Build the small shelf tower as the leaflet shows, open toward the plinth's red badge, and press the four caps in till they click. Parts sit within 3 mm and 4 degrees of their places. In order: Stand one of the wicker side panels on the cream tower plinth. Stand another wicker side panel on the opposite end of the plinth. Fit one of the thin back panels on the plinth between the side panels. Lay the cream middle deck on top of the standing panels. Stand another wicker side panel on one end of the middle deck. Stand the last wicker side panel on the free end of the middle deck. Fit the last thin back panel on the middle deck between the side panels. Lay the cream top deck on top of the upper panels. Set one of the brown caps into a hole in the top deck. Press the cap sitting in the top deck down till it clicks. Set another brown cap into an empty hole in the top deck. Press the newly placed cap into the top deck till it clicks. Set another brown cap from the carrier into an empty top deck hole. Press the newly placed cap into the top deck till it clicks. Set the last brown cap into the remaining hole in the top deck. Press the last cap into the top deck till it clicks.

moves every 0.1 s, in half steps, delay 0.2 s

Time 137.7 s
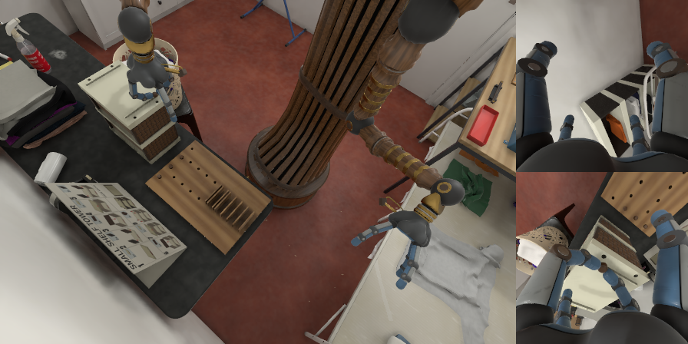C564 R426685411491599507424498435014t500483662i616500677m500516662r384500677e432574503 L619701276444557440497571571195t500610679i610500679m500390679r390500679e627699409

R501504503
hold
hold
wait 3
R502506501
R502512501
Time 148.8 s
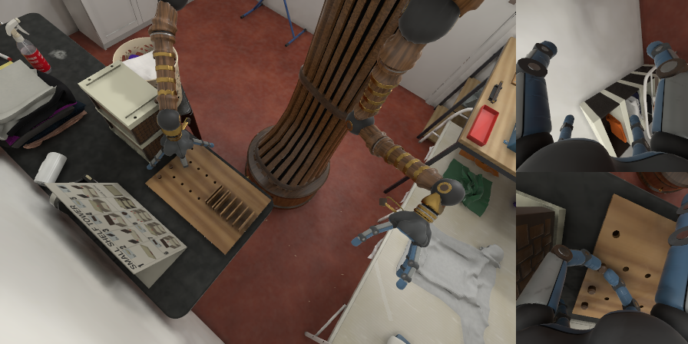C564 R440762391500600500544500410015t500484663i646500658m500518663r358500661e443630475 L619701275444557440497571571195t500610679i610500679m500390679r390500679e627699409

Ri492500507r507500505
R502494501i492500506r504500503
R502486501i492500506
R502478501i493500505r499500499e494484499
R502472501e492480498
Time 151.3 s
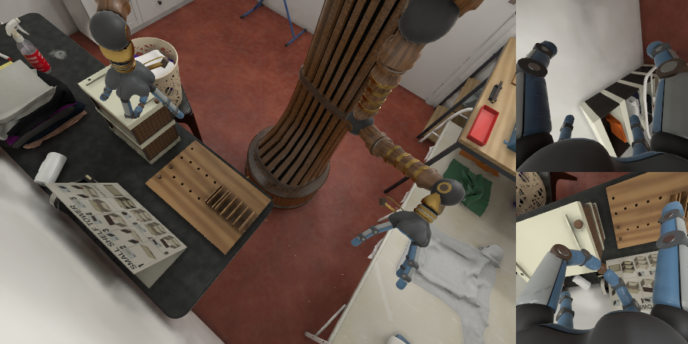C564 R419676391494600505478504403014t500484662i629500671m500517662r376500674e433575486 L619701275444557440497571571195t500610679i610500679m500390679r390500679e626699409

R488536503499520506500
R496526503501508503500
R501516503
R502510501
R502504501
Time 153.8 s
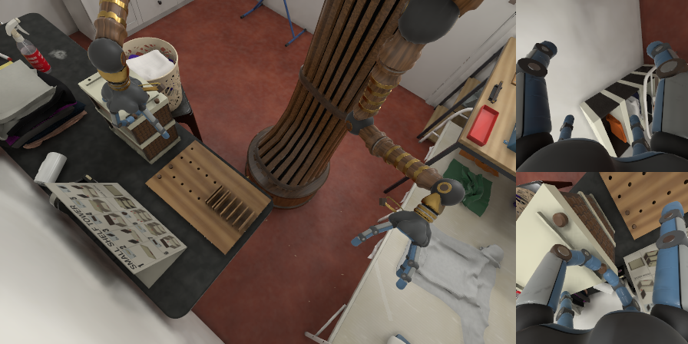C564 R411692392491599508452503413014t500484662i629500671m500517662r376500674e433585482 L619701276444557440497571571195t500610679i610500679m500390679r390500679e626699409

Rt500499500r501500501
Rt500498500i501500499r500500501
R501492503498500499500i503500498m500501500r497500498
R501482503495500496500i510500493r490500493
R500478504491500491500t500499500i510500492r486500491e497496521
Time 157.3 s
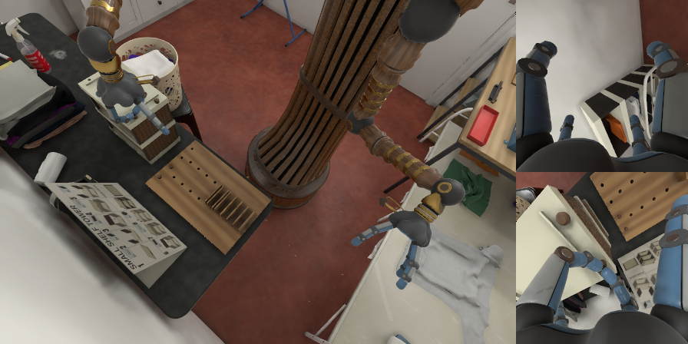C564 R411690392499600500452500413004t500488662i639500663m500511662r355500658e432586488 L619701276444557440497571571195t500610679i610500679m500390679r390500679e626699409

Rt500498503m499502503
R503512504
Rt500499502m499501501
Rt500501500i495500504m500498499r504500504
Rt500502499i492500506m500495497r507500506
Rt500502499i492500506r508500506
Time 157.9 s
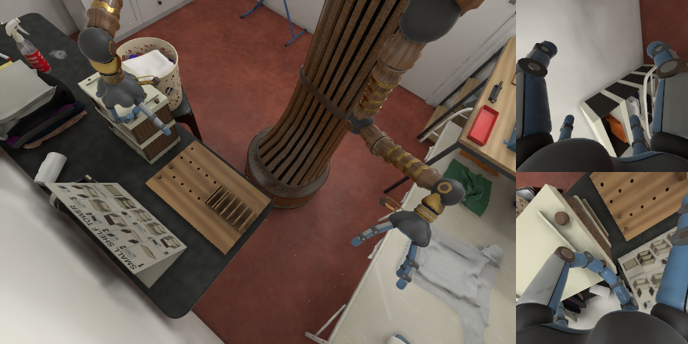C564 R410690391499600500452500412002t500489661i646500658m500511661r354500658e432587488 L619701276444557440497571571195t500610679i610500679m500390679r390500679e626699409

Rt500502500i492500506m500495498r508500506
Ri492500506r508500506
Ri492500505m500497499r508500505
R502510501i492500505r508500505
R502512501t500500501i492500505m500499500r508500505
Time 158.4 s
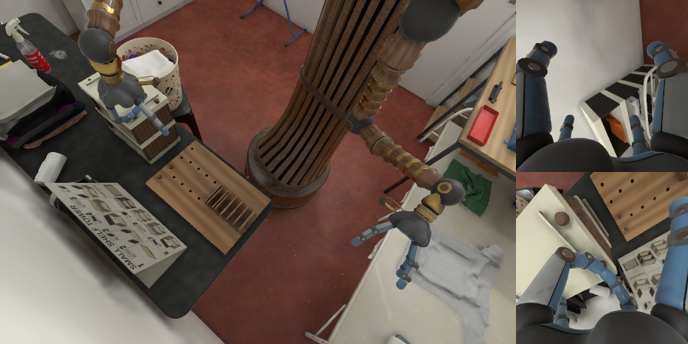C564 R410691392499600500452500412000t500491659i634500666m500507658r365500666e432587488 L619701276444557440497571571195t500610679i610500679m500390679r390500679e626699409

Ri492500505r508500505
Ri492500504m500500501r509500505
Ri491500504r507500504
Rm500499501
Ri496500502r506500503
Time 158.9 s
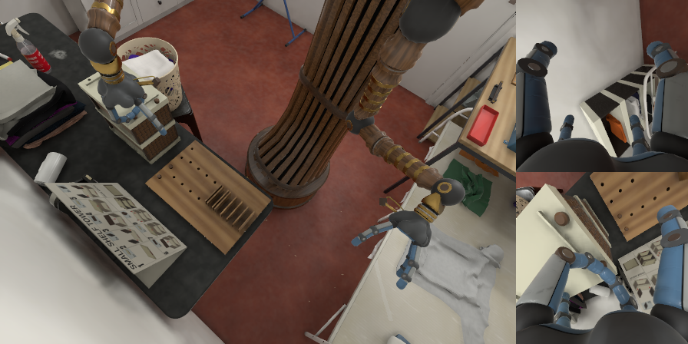C564 R410691392499600500452500413000t500491659i622500674m500507658r374500672e432587488 L619701276444557440497571571195t500610679i610500679m500390679r390500679e626699409

hold
hold
R504492502t500499502i503500499m500501501r502500501
R504470500498496499500t500494503i514500493m500507503r494500497e500480500
R514452493500482500500t500489503i521500488m500513503r484500489 Le504502500
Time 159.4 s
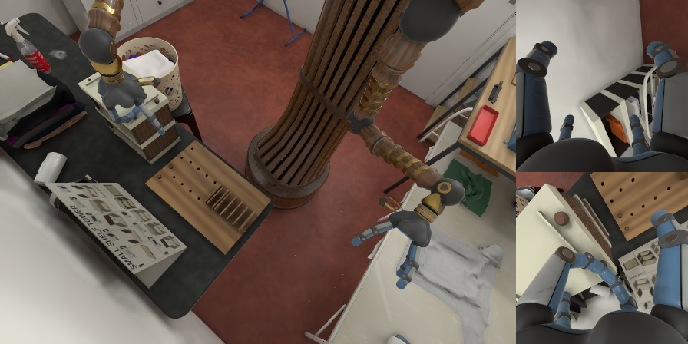C564 R410691392499600501452500413000t500491659i616500677m500507659r377500674e432587488 L619701276444557440497571571195t500610679i610500679m500390679r390500679e626699409

R530448483500466500500t500488502i525500483m500514503r480500485
R559468464500448500500r485500489
R577496450501434498500i510500492r491500493
R583522442501428498500r496500497e509524444
R573546449501430498500e511532441
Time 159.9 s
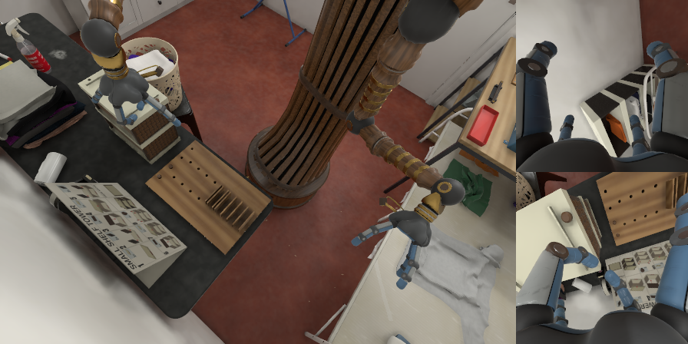C564 R420681385499600500482500402025t500477663i643500660m500522662r356500659e433581486 L619701276444557440496571571195t500610679i610500679m500390679r390500679e627699409

R549582468501450498500r497500497e511548454
R521610488498474499500r498500498e508568469 Le499502497
R506626501r498500498e510580480
R501630503r497500497e514584476
R499630502e518582476
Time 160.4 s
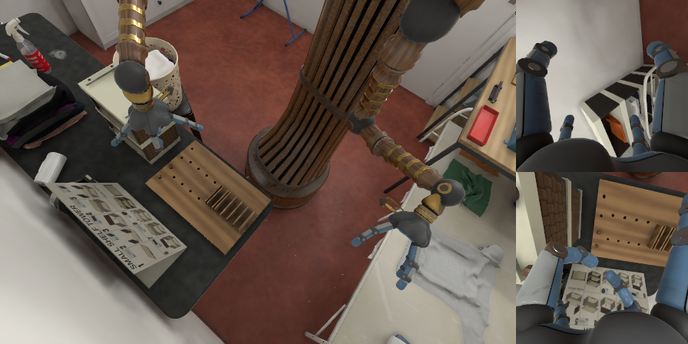C564 R433702375500600500528500404026t500477663i646500658m500523663r356500660e435592474 L619702275444557440497570571195t500610679i610500679m500390679r390500679e627699409

R500630504e522584477
R497626505e526582479
R495616506e528578478
R490598511e527566482
R487578514e521550488
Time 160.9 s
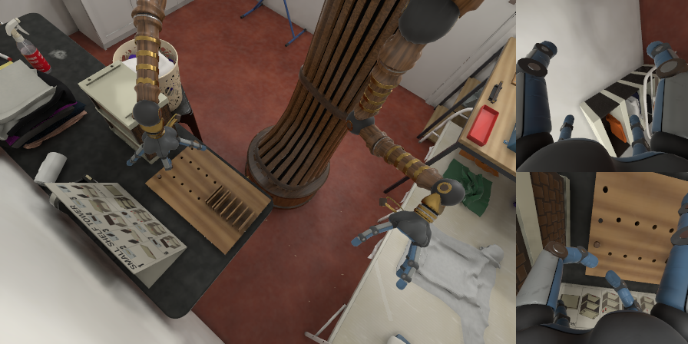C564 R433738376501600500528500404026t500477663i646500658m500523663r356500660e441615467 L619701275444557440497570571195t500610679i610500679m500390679r390500679e627699409

R489552513e515536492
R493532510499500502500e512526494
R495514506
R498508504
hold
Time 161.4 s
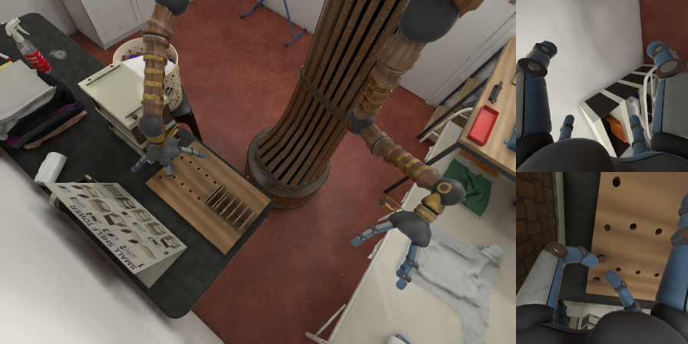C564 R430754378500600500528500404026t500477663i646500658m500523663r356500660e446627464 L619701275444557440497570571195t500610679i610500679m500390679r390500679e627699409

hold
R501498503
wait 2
R501512503
R501526503
R501528503
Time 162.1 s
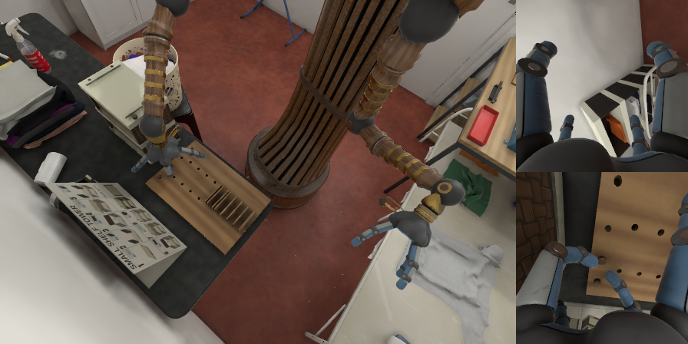C564 R430755378500600500528500404026t500477663i646500658m500523663r356500660e446628464 L619701275444557440497570571195t500610679i610500679m500390679r390500679e627699409

R501522503
R502514501
R501506503
R501502503
hold
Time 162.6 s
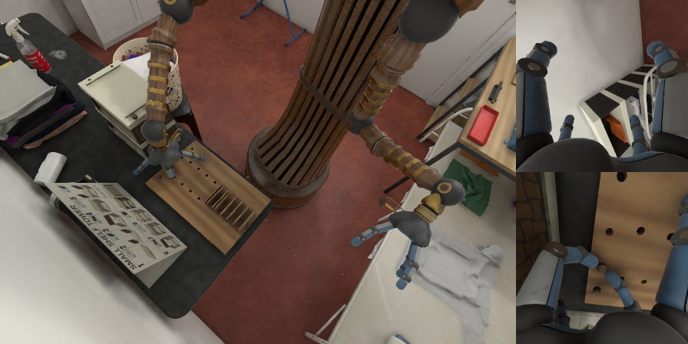C564 R430762378500600500528500404026t500477663i646500658m500523663r356500660e449632462 L619701275444557440497570571195t500610679i610500679m500390679r390500679e627699409

hold
Rt500504500m500496500r498500498
hold
Rt500504500m500496500
Rt500504501m500496501
Rt500504501m500496501
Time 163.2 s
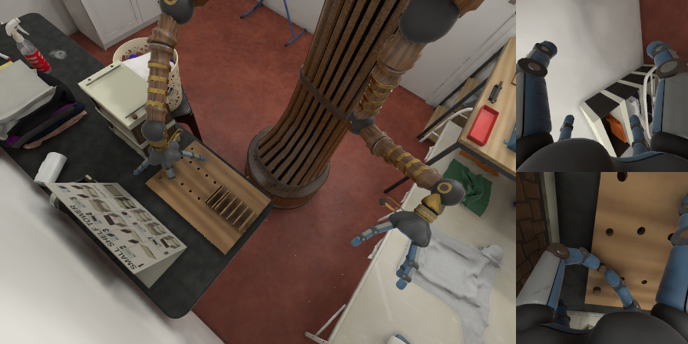C564 R430762378500600500528500404019t500481662i646500658m500520662r357500661e449633462 L619701275444557440497570571195t500610679i610500679m500390679r390500679e627699409

Rt500502501m500499501
Rt500501499i499500501m500498498
Rt500502497i493500506m500495495r501500501
Rm500494495r506500505
Rt500503498i492500506m500494497r508500506
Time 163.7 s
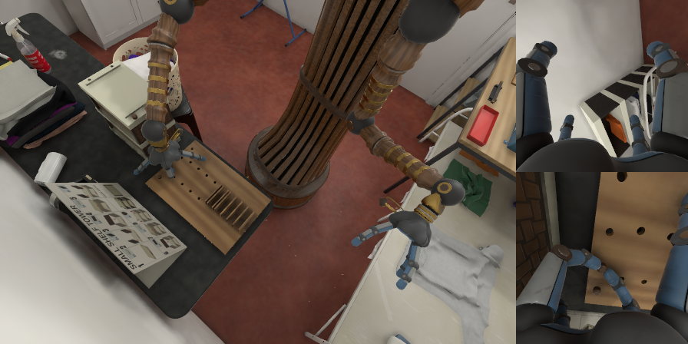C564 R430762378500600500528500404015t500484663i646500658m500518663r358500661e449633462 L619701275444557440497570571195t500610679i610500679m500390679r390500679e627699409

R502494501i492500506r509500507
R501484503i492500506r507500505
R501476503t500504498i492500506r506500504
R502470501i492500505r503500502
R506458496i492500505r503500502e487468498
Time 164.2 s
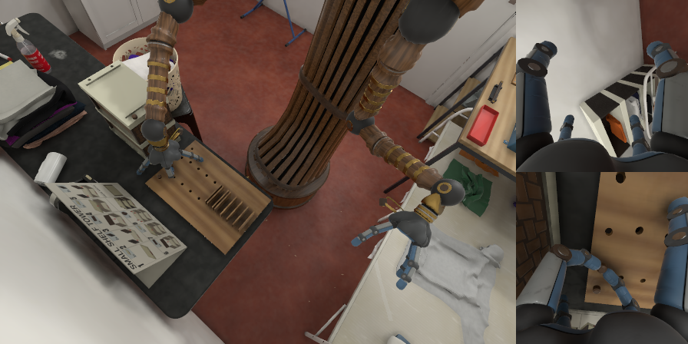C564 R430760378500600500528500404014t500483662i634500667m500516662r368500669e448632463 L619701275444557440497570571195t500610679i610500679m500390679r390500679e627699409

R510442494i492500505r503500502
R512420493i492500504
R512398494
R508382497e473428518
R502372501i495500502e474420517
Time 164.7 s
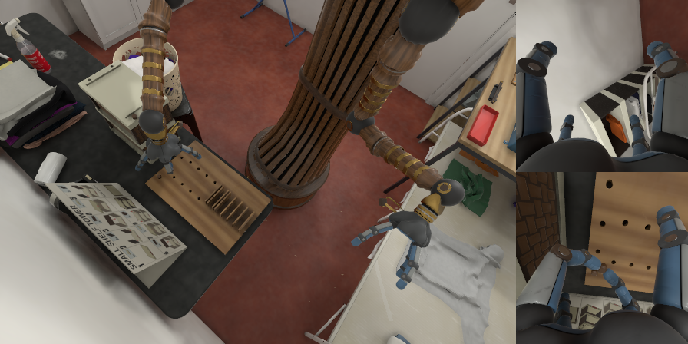C564 R432744376499600500528500404013t500484663i621500675m500517662r373500672e443622466 L619701275444557440497570571195t500610679i610500679m500390679r390500679e627699409

R499368502e478420518
R501366503e482426518
R502366501e487426518
R501366503e490422515
R484378515501508498500e491434524
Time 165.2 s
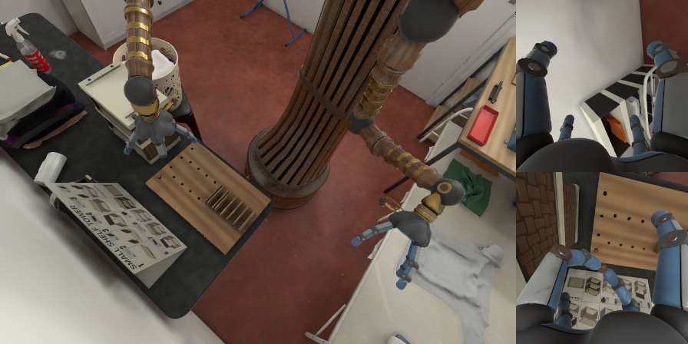C564 R433709376499600499528500404013t500484663i616500677m500517662r373500672e436600472 L619701275444557440497571571195t500610679i610500679m500390679r390500679e627699409

R457400535500520496500e490452544
R432426554498528495500e489466559
R414446568498528495500e490476562
R406460575498526495500e492490567
R404468576498526495500e494496559
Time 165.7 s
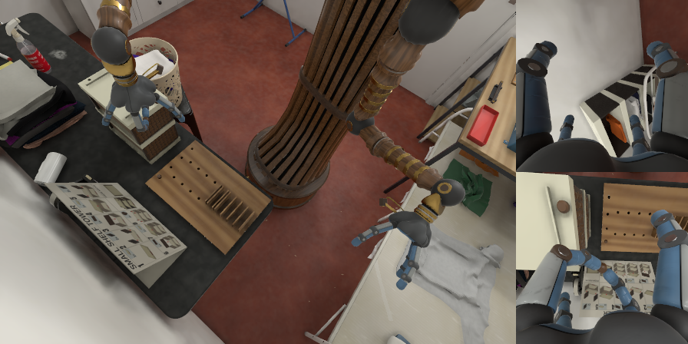C564 R422682384501600498512498401013t500484663i616500677m500517662r373500672e433583484 L619702275444557440497570571195t500610679i610500679m500390679r390500679e627699409

R406478577498526495500e496500554
R404482576499526497500e499502548
R404490576499526497500e500506538
R404494576500524496500e501510529
R406502577500524496500e500518522
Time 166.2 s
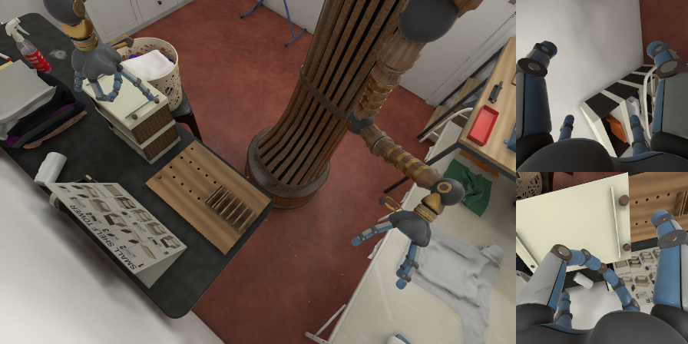C564 R395675405505600495487496401013t500484663i615500677m500517662r373500672e432581501 L619701276444557440497571571195t500610679i610500679m500390679r390500679e627699409

R406508575499526497500e498524513
R410518572499526497500e499526502
R419526568501526498500
R436528551501524498500
R457532535501520498500
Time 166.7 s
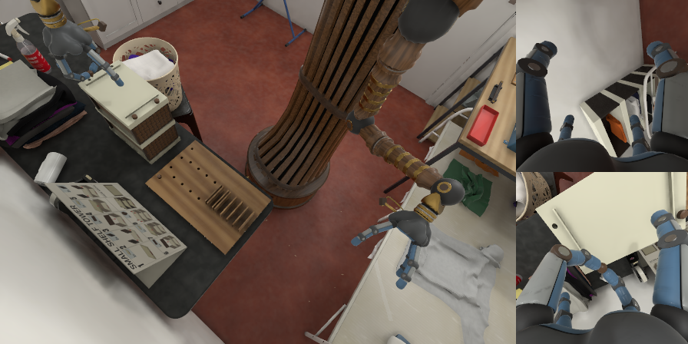C564 R369678425508599493464496407013t500484663i615500677m500517662r373500672e432586507 L619701276444557440497571571195t500610679i610500679m500390679r390500679e627699409

R477530520501514498500
R493524505
R503516499
R505510498501500503500
R504504500
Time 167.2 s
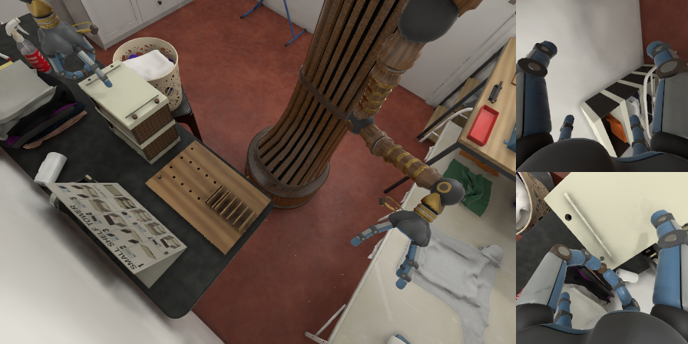C564 R360686432510599492452498412013t500484663i615500677m500517662r373500672e432594504 L619701276444557440497571571195t500610679i610500679m500390679r390500679e627699409

R502500501
hold
hold
hold
hold
hold
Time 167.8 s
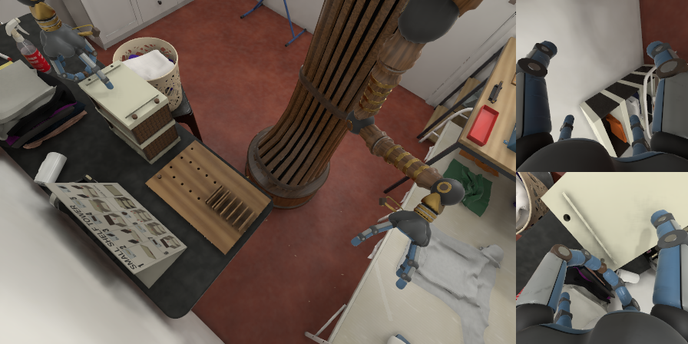C564 R360687432510599492452498413013t500484663i615500677m500517662r373500672e432595504 L619701276444557440497571571195t500610679i610500679m500390679r390500679e627699409

hold
R504496500
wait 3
R503504499
R503510499
R504512500
R504512500e501504489
